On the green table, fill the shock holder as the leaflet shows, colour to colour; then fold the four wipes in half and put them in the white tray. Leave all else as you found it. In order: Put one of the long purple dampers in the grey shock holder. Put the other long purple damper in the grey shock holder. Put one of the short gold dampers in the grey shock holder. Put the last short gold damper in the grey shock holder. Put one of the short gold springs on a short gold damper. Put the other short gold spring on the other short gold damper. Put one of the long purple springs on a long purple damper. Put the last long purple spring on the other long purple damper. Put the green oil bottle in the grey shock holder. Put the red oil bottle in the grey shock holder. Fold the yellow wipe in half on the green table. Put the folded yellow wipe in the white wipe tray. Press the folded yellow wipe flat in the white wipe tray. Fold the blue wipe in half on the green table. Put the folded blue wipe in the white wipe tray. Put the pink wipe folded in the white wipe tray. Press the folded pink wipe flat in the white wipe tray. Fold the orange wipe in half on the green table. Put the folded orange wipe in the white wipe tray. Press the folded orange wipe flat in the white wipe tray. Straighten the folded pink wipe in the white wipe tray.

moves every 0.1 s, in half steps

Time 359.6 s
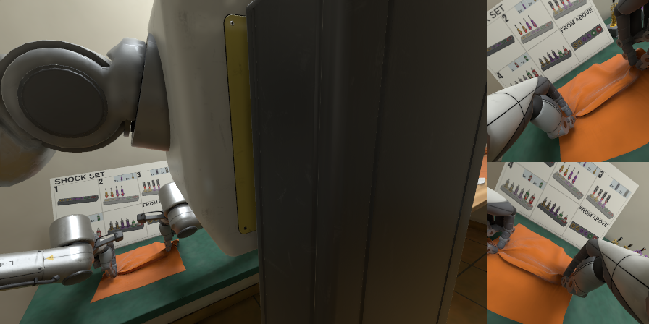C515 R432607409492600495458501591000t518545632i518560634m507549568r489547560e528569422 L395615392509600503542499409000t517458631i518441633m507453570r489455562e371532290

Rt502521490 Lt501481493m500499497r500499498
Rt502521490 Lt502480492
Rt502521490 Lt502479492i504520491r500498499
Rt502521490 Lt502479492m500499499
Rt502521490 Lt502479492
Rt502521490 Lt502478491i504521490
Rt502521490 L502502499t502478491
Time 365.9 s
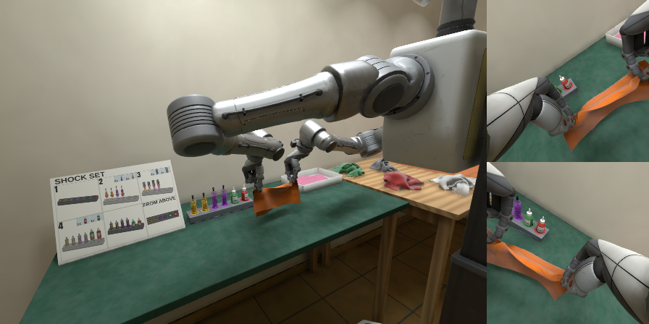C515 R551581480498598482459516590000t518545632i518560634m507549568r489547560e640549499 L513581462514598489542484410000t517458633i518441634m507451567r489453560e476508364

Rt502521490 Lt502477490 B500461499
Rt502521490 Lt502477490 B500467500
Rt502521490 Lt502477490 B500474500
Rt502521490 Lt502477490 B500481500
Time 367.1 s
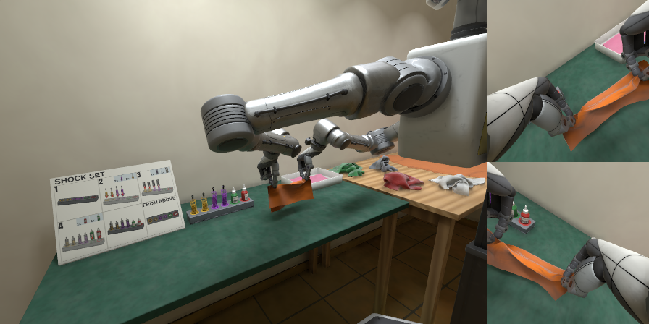C515 R565581487498598482459516590000t518545632i518560634m507549568r489547560e656549507 L526581469514598489541484410000t517458633i518441634m507451567r489453560e491508373

Rt502521490 Lt502477490
Rt502521490 Lt502477490
Rt502521490 Lt502477490
Rt502521490 Lt502477490
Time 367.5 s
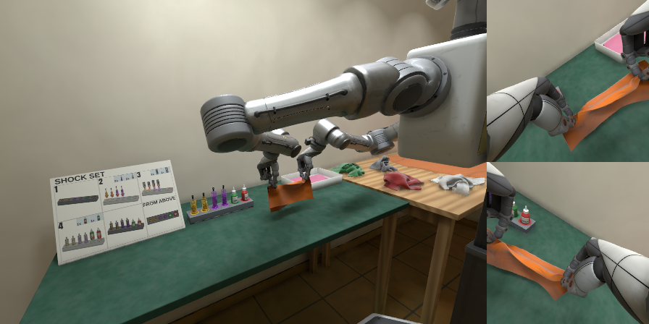C515 R565581487498598482459516590000t518545632i518560634m507549568r489547560e656549507 L526581469515598489541484410000t517458633i518441634m507451567r489453560e492508373

Rt502521490 Lt502477490
Rt502521490 Lt502477490
Rt502521490 Lt502477490
R504498499t502521490 L504498499t502477490
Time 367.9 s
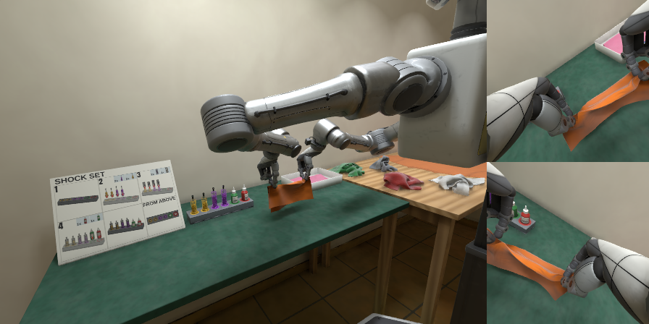C515 R565581487498598482459516590000t518545632i518560634m507549568r489547560e656549507 L526581469515598489541484410000t517458633i518441634m507451567r489453560e492508373

R511498505t502521490e505492511 L511498505t502477490
R517498510t502521490e514482522 L517496510t502477490
R522496516t502521490e517476527 L522496513t502477490
R526498518t502521490e522482523 L526498516t502477490
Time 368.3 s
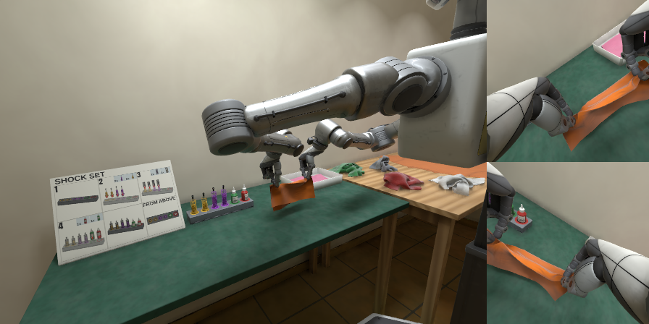C515 R568581490498598482459516590000t518545632i518560634m507549568r489547560e659546511 L530581472514598489541484410000t517458633i518441634m507451567r489453560e492510375

R530498518499498498500t502521490 L530498518t502477490
R533496521t502521490 L534496520500498500500t502477490
R537496523t502521490 L538496522t502477490
R539498526t502521490 L540496525t502477490
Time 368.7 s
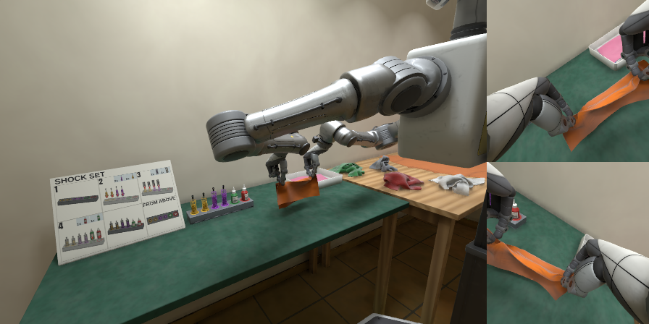C515 R575580494499598482458516589000t518545632i518560634m507549568r489547560e666545514 L537581476515598489542484411000t517458633i518441634m507451567r489453560e492516382

R543498528500498500500t502521490 L543496528498500501500t502477490
R544496530t502521490 L544496530t502477490
R544496530t502521490e549490519 L546496529499498498500t502477490
R544498530497500500500t502521490e549488516 L544496527t502477490
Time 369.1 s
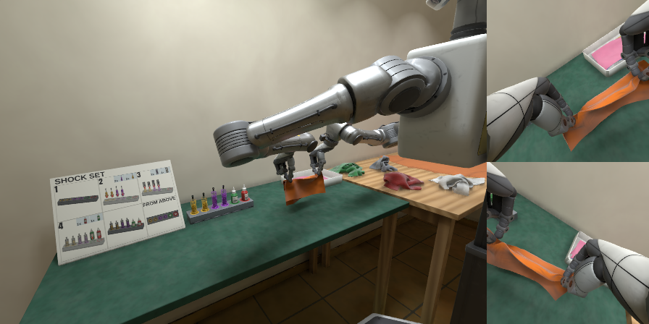C515 R584580501499598482457516589000t518545632i518560634m507549568r489547560e677544517 L546580483516598488543483411000t517458633i518441634m507451567r489453560e495522393

R544498530t502521490e549490513 L543498528t502477490
R544498530499498498500t502521490 L544498530t502477490
R544498530t502521490 L546498529t502477490
R546498529t502521490 L546498529t502477490e518516556
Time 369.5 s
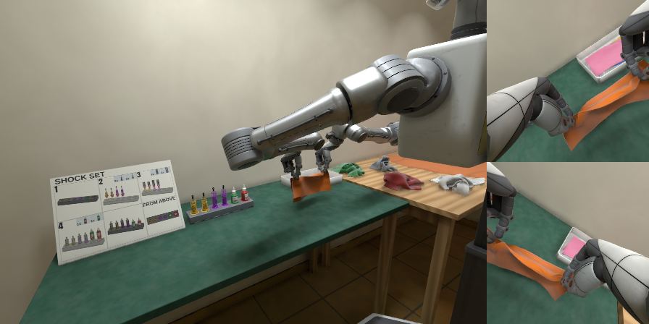C515 R594580508500598480457518588000t518545632i518560634m507549568r489547560e688542520 L555580489516598488543483411000t517458633i518441634m507451567r489453560e498528404

R544500527t502521490 L546498526t502477490
R544500527t502521490 L546498526500500500500t502477490
R544498527t502521490 L544498527t502477490
R544498527t502521490 L544498527t502477490
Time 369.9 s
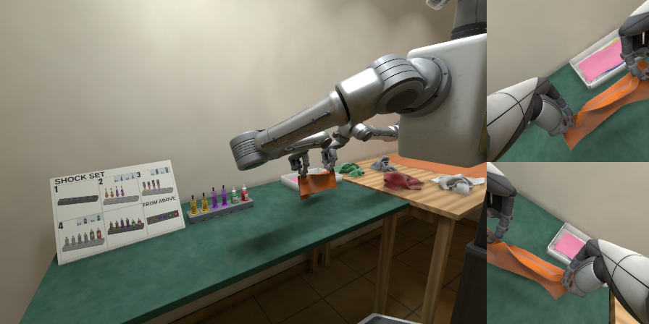C515 R603580514500598480457518588000t518545632i518560634m507549568r489547560e699541521 L565580495516598488543483411000t517458633i518441634m507451567r489453560e503532415

R544498527t502521490e551480505 L546498526t502477490
R544498527t502521490e551482502 L546498526500498500500t502477490
R546500529499500498500t502521490e552496494 L544498527t502477490
R546500529t502521490e550498491 L542500527t502477490
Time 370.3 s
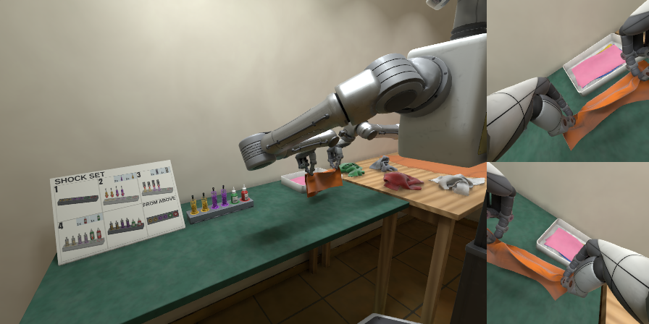C515 R613580520500598480457518588000t518545632i518560634m507549568r489547560e711538520 L575580502516598488544482412000t517458633i518441634m507451567r489453560e509535426

R543498528t502521490 L543498528500500500500t502477490
R540498528t502521490 L541498529t502477490
R540500531500500500500t502521490 L540498531499500498500t502477490
R539500533t502521490 L538500532t502477490
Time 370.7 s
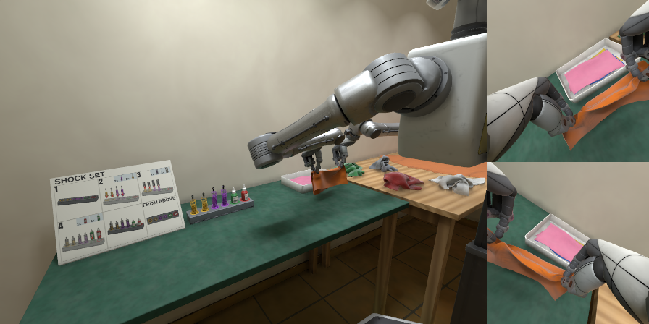C515 R622581527500598480457519588000t518545632i518560634m507549568r489547560e721535519 L584580509516598487544481412000t517458633i518441634m507451567r489453560e517537435

R536500536t502521490 L535500534500500500500t502477490e529498543
R531502539499500498500t502521490 L530502538500500500500t502477490
R523504542t502521490 L523504542t502477490
R516506545498500501500t502521490 L516506545499500498500t502477490
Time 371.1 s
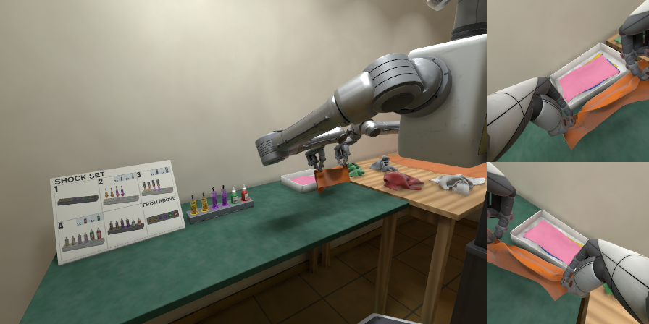C515 R628581537501598478457520588000t518545632i518560634m507549568r489547560e728531518 L590581518516598486543480412000t517458633i518442634m507451567r489453560e523537444

R509510546t502521490 L506508545t502477490
R503510548499500498500t502521490 L499510546t502477490
R493512545t502521490e485490511 L493514545500500500500t502477490
R486514542t502521490 L486516542t502477490
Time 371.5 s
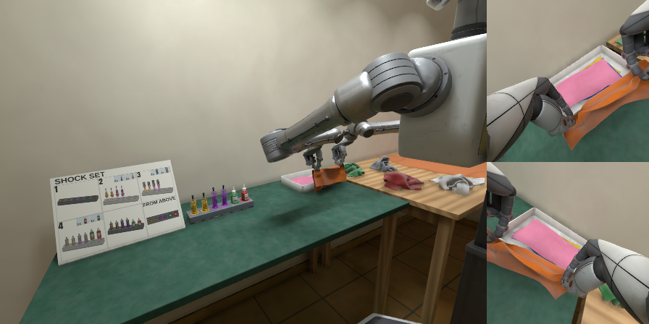C515 R628585547501597477457521587000t518545632i518560634m507549568r489547560e728529519 L590585528517597484543478412000t517458633i518442634m507451567r489453560e528536450

R483516542500500500500t502521490 L483518542t502477490
R485520541t502521490 L482520540502500499500t502477490
R482520540t502521490 L482520540t502477490
R482520540t502521490 L482520540t502477490e516492518
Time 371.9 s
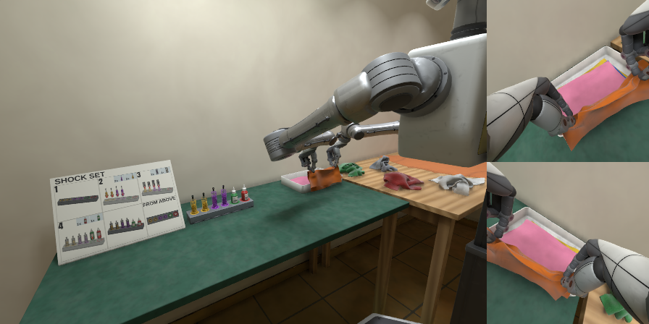C515 R625589557502597476456522587000t518545632i518560634m507549568r489547560e722530521 L587589538517597484543478412000t517458633i518442634m507451567r489453560e532536453

R481520539500500500500t502521490 L481522539500500500500t502477490
R481522539t502521490 L478522538t502477490
R478522538t502521490 L478520538t502477490
R478520538502500499500t502521490 L477520537502498499500t502477490
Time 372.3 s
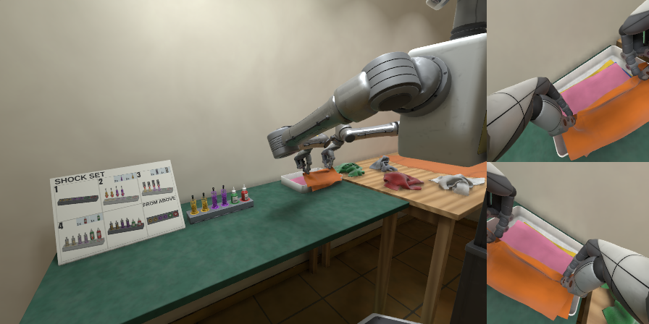C515 R620595566502597475456523587000t518545632i518560634m507549568r489547560e715532522 L582595547517597483543477413000t517458633i518442634m507451567r489453560e536535456

R480522537t502521490 L477522537t502477490
R480522537500502500500t502521490 L479524535500500500500t502477490
R480522534t502521490 L480524534t502477490
R481524531500500500500t502521490 L482524533500500500500t502477490
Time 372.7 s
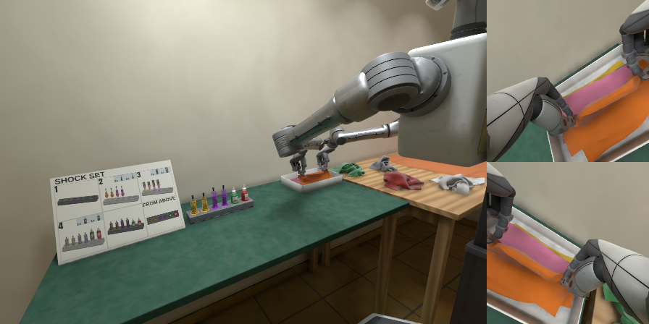C515 R616600575502597474457524587000t518545632i518560634m507549568r489547560e706533524 L578600556518597482543476413000t517458633i518441634m507451567r489453560e541535460

R482522530t502521490 L482522530t502477490
R486520528500500500500t502521490 L484520526500500500500t502477490
R487518522499500498500t502521490 L487518522t502477490
R490516520t502521490 L487516519t502477490
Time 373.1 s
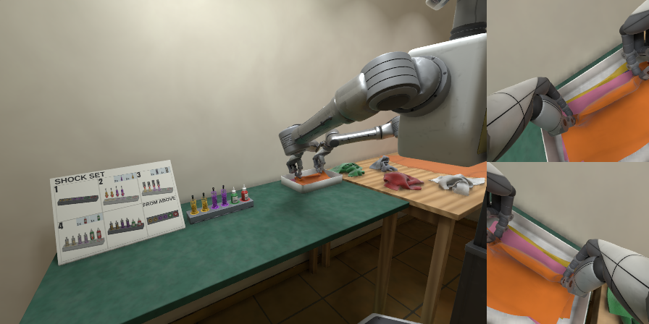C515 R613605581503596473457526586000t518545632i518560634m507549568r489547560e698534524 L575605562519596481543475413000t517458633i518441634m507451567r489453560e548534464

R492514516t502521490 L492514516502500499500t502477490
R491512511t502521490 L492510513t502477490
R494508509t502521490 L494508509500498500500t502477490
R495506506t502521490 L496506505t502477490
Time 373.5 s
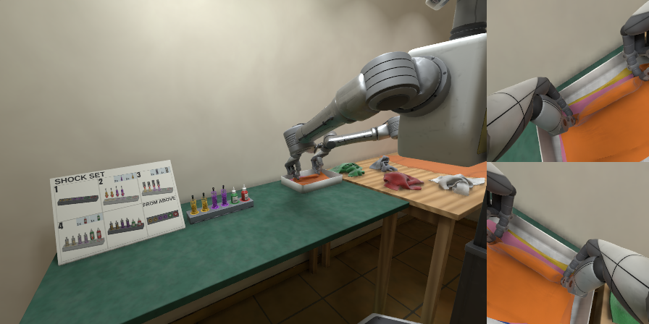C515 R612608584503596473457526587000t518545632i518560634m507549568r489547560e693535524 L573608565519596481543474414000t517458633i518441634m507451567r489453560e553534467

Rt502521490 L498502501500500500500t502477490
R499498498t502521490 Lt502477490
Rt502521490 Lt502477490
Rt502521490 Lt502477490
Rt502521490 Lt502477490
Rt502521490 Lt502477490
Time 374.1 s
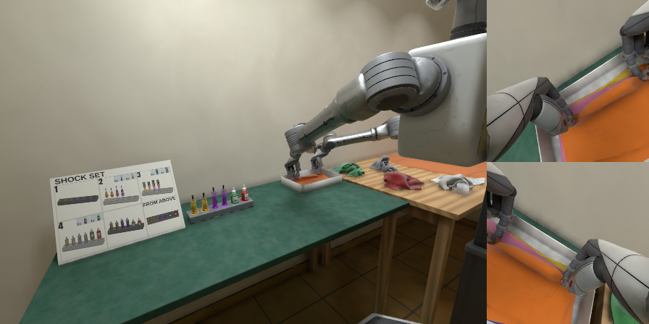C515 R611609585503596473457525587000t518545632i518560634m507549568r489547560e692535524 L573609566519596481543474413000t517458633i518441634m507451567r489453560e554534467

R499498496t502521490 L498498494t502477490
Rt502521490 L497498492t502477490
Rt502521490 Lt502477490
R498496497t502521490 Lt502477490
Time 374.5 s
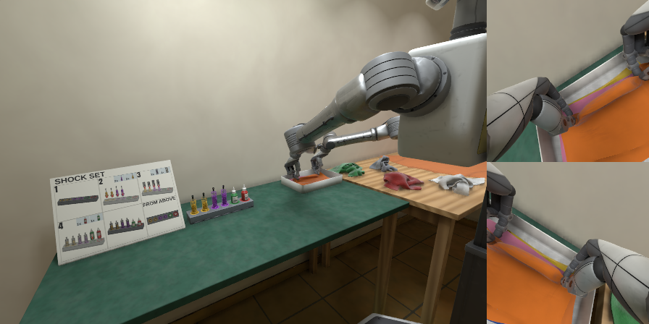C515 R611609584503596474457525587000t518545632i518560634m507549568r489547560e692535524 L573609565519596481543474413000t517458633i518441634m507451567r489453560e554534467

Rt502521490 L499498496t502477490
Rt502521490 Lt502477490
Rt502521490 Lt502477490
Rt501518492i503481492m500500501r500499501 Lt502479492i504520491m499500501r500500501
Rt500507497i501491497m500500502r500498504 Lt500491496i501509496m499501505r500502505
Rt498493501i499503501m500499507r500499506 Lt499504500i500496500m499501509r500501506
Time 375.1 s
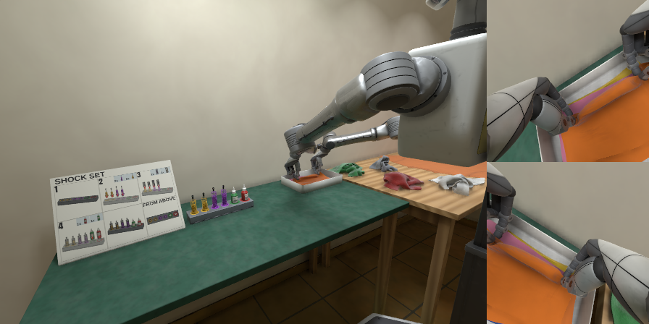C515 R611609585503596473457525587000t518545632i518560634m507548568r489546561e692535524 L573609565519596481543474413000t517458633i518441634m507452569r489454562e554534467

Rt498489502i499507502m500499511r500497508 Lt499509501i499491501m500501507r500503508
Rt498488502i499509502r500498507 Lt498510502i498490502r500502507
Ri499506501r500499505 Lt499507502m500500502
Rt500497501i500502500m500500502 Li499498501m500500502
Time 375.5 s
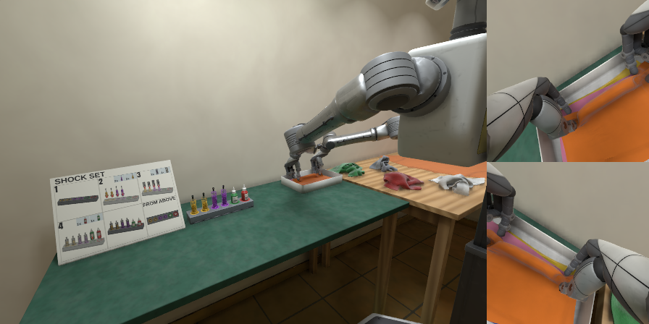C515 R611609585503596473457525587009t516533634i517568636m507547579r489543570e692535524 L573609565519596481543474413008t516467634i516432635m507452576r489457571e554534467

Rr500500501 Lm500500502
Rt500501500 Lt500499500m500500502
Lm500500502
Lm500500502
hold
Lm500500501
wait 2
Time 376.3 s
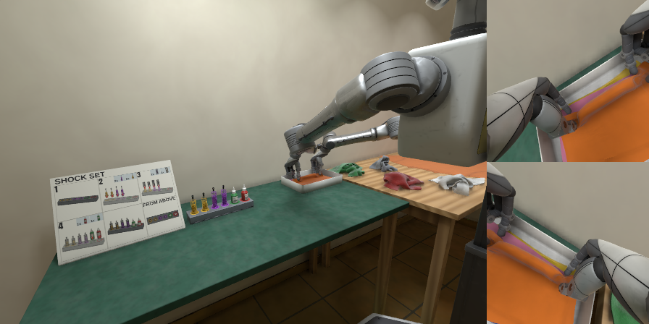C515 R611609585503596473457525587008t516533634i517568635m507547580r489543571e692535524 L573609565519596481543474413008t516467635i516432636m507453580r489457571e554534467

R499494498 L499492498
R498488501 L497488500
R497482502 L497482502
R497478502e491484509 L497478502501500502500
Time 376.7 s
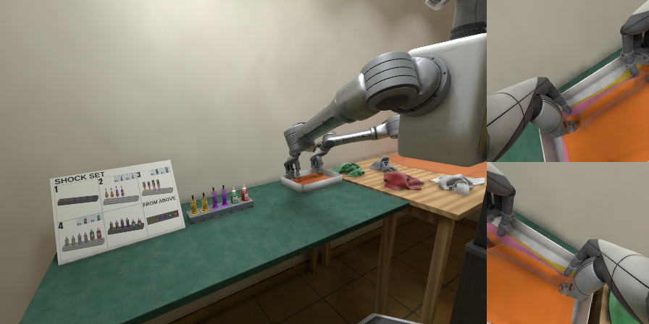C515 R611606585503596473457525587008t516533634i517568635m507547580r489543571e692535524 L572606566519596481543474413008t516467635i516432636m507453580r489457571e554533467

R497476500503500500500 L499476498504500502500e491488504
R501476494504500502500 L500476493504500502500
R504482485504500502500 L504480485504500502500
R506488478504500502500 L507488475504500502500
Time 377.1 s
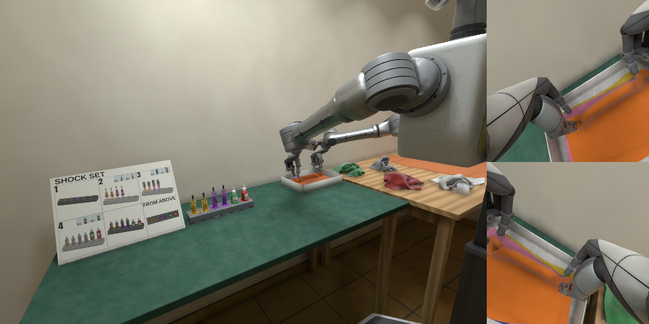C515 R611603584502597476457522587008t516533634i517568635m507547580r489543571e695532525 L573602565517597484544478413008t516467635i516432636m507453580r489457571e549532466

R507492472504500502500 L509492471503500500500
R508492474 L509494471503500500500
R508496474501500502500 L507496472503500500500
R507496472504500502500 L507496472503500500500
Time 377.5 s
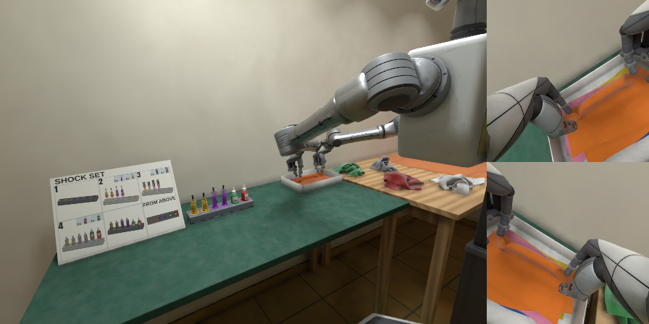C515 R613602579501598479457520588008t516533634i517568635m507547580r489543571e701534524 L574601560516598487544481412008t516467635i516432636m507453580r489457571e543534462

R509496471 L509498471503500500500
R510498473501500502500 L509500471503500500500
R507500475501500502500 L510500473
R508502474503500500500 L507502472501500502500
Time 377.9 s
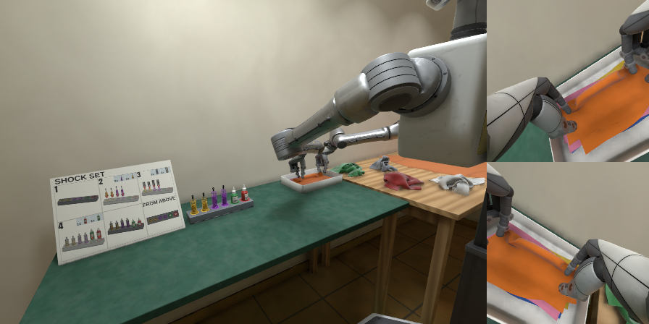C515 R615602574499598481457517588008t516533634i517568635m507547580r489543571e706536522 L576602554516598488544483412008t516467635i516432636m507453580r489457571e539537458

R507500472 L508500474
R507502472501500502500 L508502474503502500500
R507506475501500502500 L508506474e492506489
R506508478 L506510478e495504494
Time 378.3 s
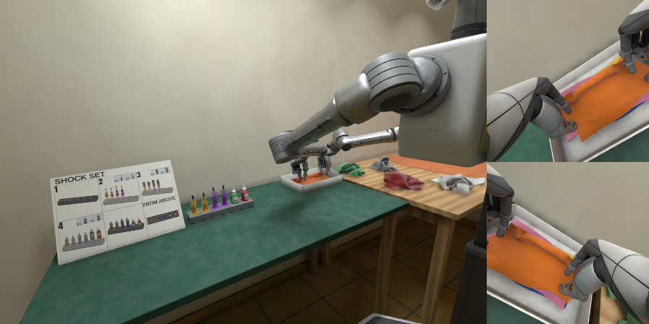C515 R616603569499598482456515589008t516533634i517568635m507547580r489543571e710538520 L578603549515598490544484411008t516467635i516432636m507453580r489457571e536539454

R505514486 L504512485
R502518493 L501518492
R500514497 L500516497
R499510496 L500512497
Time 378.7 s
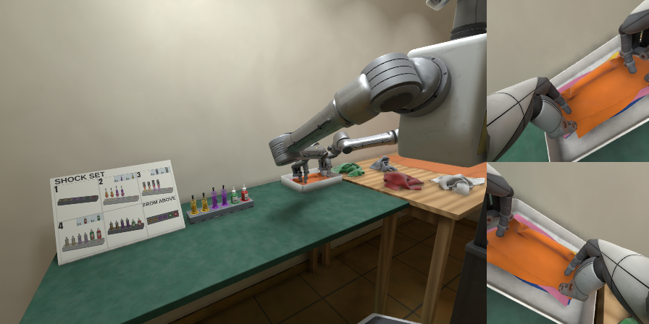C515 R617607568499598482456516589008t516533634i517568635m507547580r489543571e711540519 L579607548515598490543484411008t516467635i516432636m507453580r489457571e537541453

R499506496
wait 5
L499498498
hold
hold
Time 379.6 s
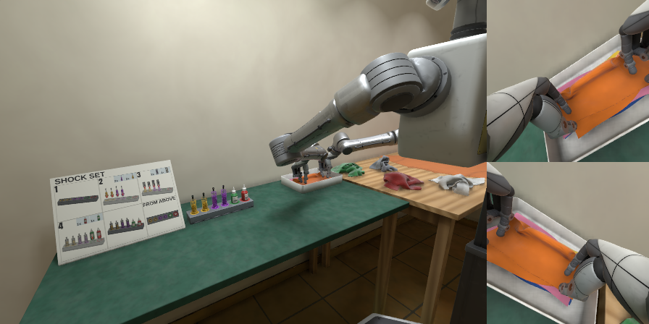C515 R617607567499598482456516589008t516533634i517568635m507547580r489543571e710541519 L578607548515598490544484411008t516467635i516432636m507453580r489457571e537541453

R499500498 L500502497
R499504498 L502504499
R500506497 L500506497
R502506499 L500506497
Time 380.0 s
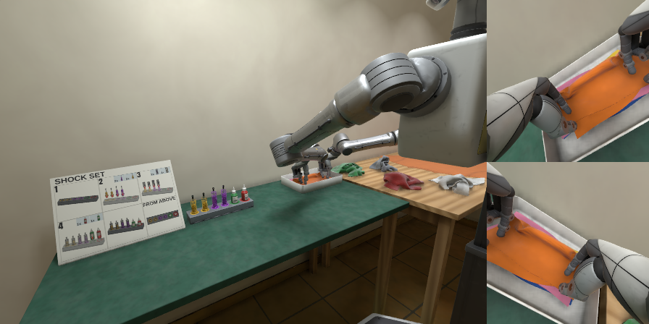C515 R617609567499598482456516589008t516533634i517568635m507547580r489543571e710541519 L579609548515598490543484411008t516467635i516432636m507453580r489457571e538542453

R502506499 L500506497
R500506497 L499506498
R500506497 L499504498
R500504497 L500502497
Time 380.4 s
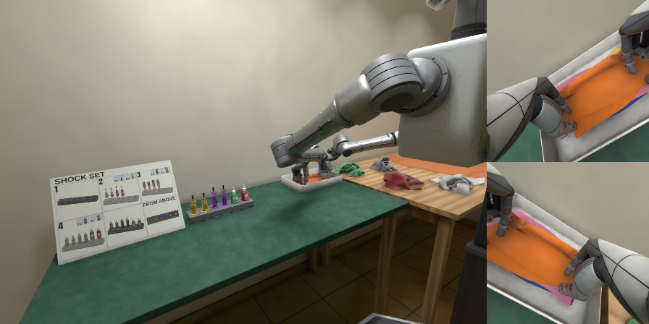C515 R617610568499598482456516589008t516533634i517568635m507547580r489543571e710542518 L579610548515598490544484411008t516467635i516432636m507453580r489457571e538542453

hold
hold
R499498498
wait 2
R500498500i499500500 L502500496
R501498502 L505500496
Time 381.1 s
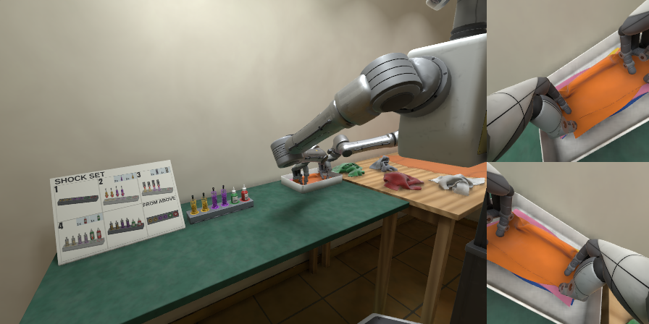C515 R617611568499598482456516589008t516533634i517568635m507547580r489543571e710542518 L579610548515598490544484411008t516467635i516432636m507453580r489457571e538543453

R502498503 L506500495
R504498505 L508498494
R502498503 L508498494
R501498504 L508498494i500500499
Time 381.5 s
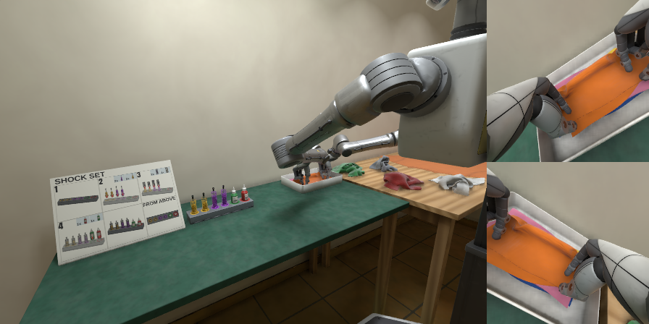C515 R617611569499598482456516589008t516533634i516568635m507547580r489543571e710542518 L581610547515598490544484411008t516467635i516432636m507453580r489457571e539543453

R501498504 L508498494
R501498504 L508500494
R504498505e495492506 L508500494
R502498503 L506498495
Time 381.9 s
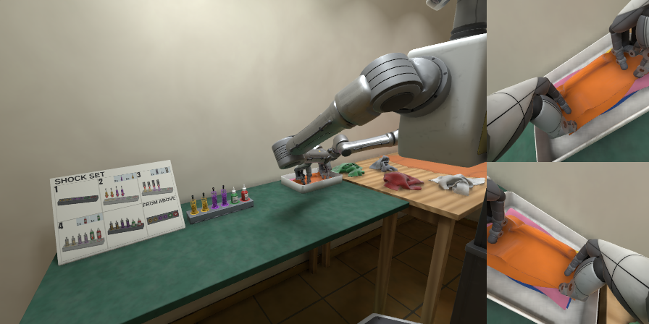C515 R618611571499598482456516589008t516533634i516567635m507547580r489543571e709541519 L583611547515598490544484411008t516467635i517433635m507452580r489457571e540544453

R501498502 Li500500501
hold
hold
hold
R500498500 L500498497
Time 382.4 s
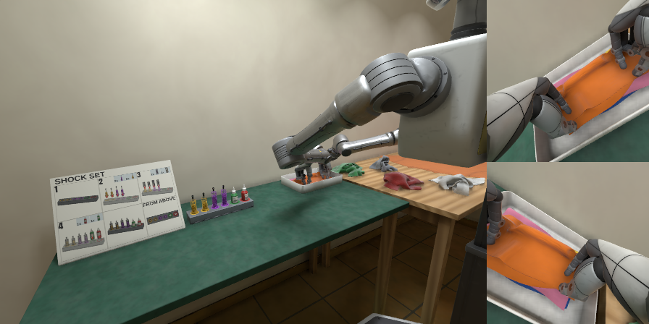C515 R618611571499598482456516589008t516533634i517567635m507547580r489543571e709540519 L583610547515598490544484411008t516467635i517433636m507453580r489457571e540544453

R500498503 L502498496497500500500
R499498506 L503500498496500498500i500499500
R499498506 L503500498496500498500
R499498506 L505498496496500498500
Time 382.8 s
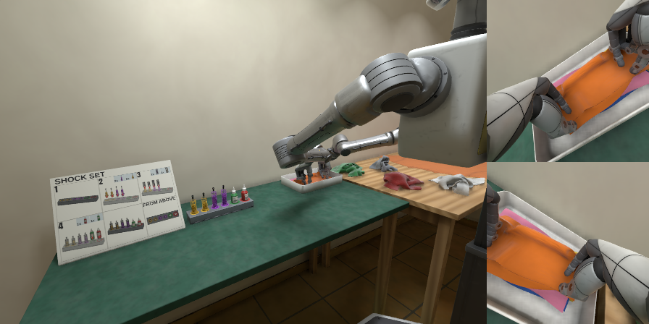C515 R618611573499598482456516589008t516533634i517567635m507547580r489543571e709540520 L584611546516598487543481412008t516467635i517432636m507453580r489457571e540544454

R501498504i499501501 L505498496496500498500
R501498504 L505500496496500498500
R502498506 L506500495496500498500i500500499
R500498507i499502500 L506498495495500496500
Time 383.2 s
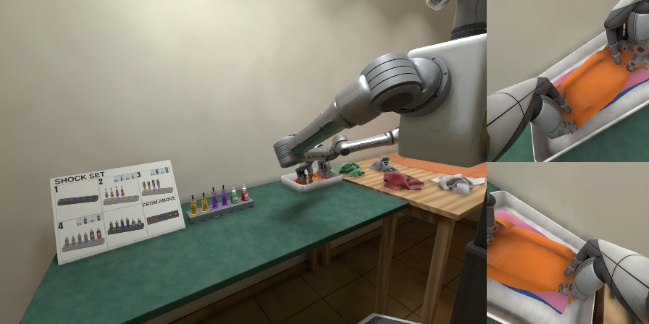C515 R618611574499598482456516589007t516533634i516567636m507547580r489543571e708540520 L585611546518597484543478413008t516467635i517432635m507453580r489457571e541543454

R499498506 L508498497495500496500
R501498504 L508498497496500498500i499501500
R501498504i499503500 L506498495496500498500
R501498504 L505498494496500498500
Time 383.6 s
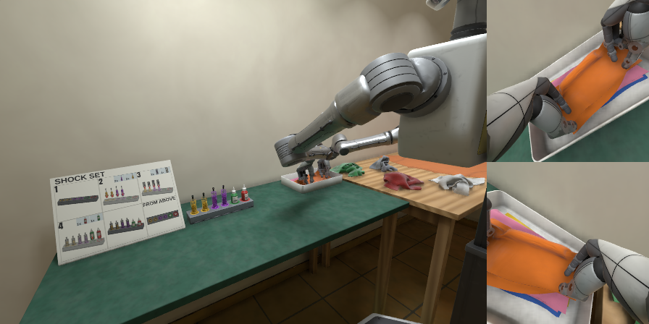C515 R618611576499598482456516589008t516533634i516567635m507547580r489543571e707539520 L587610545519596481543474413008t516467635i516432635m507453580r489457571e542543456

R500498503 L505498494
R498498501 L502498496497500500500
hold
hold
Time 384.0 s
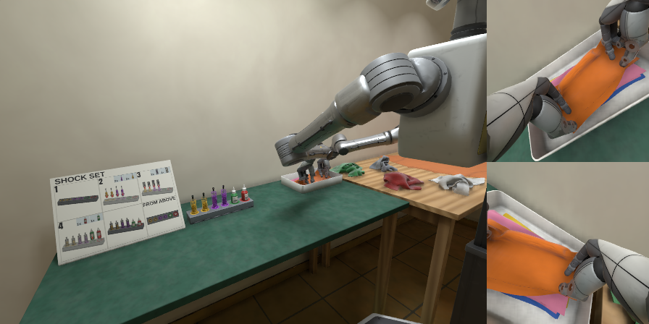C515 R618611577499598482456516589008t516533634i516568635m507547580r489543571e707539520 L587610545520596479543472414008t516467635i517433635m507453580r489457571e543542456

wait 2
R500494497 L500494497i499500501
R499490498 L500488497
R499486498 L499482498e496488505
R499484498i500499500 L499480498e495486506
